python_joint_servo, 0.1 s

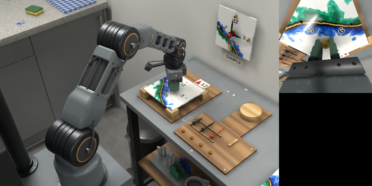R joints -13 42 84 0 53 -133, 577 118 916, 1 0 -100, 57 82 0, 22. Torso joints 503. Camera -171 -634 1747, 47 62 -63, 76 -64 -6
arm.servo_j([-0.225, 0.740, 1.466, -0.002, 0.931, -2.313])
arm.gripper.move(0.022)
torso.move(0.503)

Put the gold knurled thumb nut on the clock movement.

arm.servo_j([-0.226, 0.742, 1.465, -0.005, 0.931, -1.800])
arm.gripper.move(0.000)
